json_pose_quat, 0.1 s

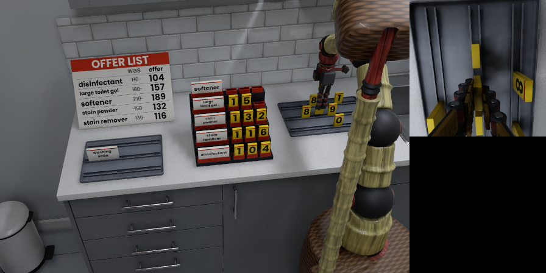R 605 -281 75, 1 0 -100, 94 -35 1, 11. Base. Camera -540 814 1142, 70 -33 -63, -45 -89 -3
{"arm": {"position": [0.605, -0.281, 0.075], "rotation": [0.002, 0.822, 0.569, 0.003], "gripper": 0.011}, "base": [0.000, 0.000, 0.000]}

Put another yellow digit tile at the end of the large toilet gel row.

{"arm": {"position": [0.606, -0.274, 0.115], "gripper": 0.000}}
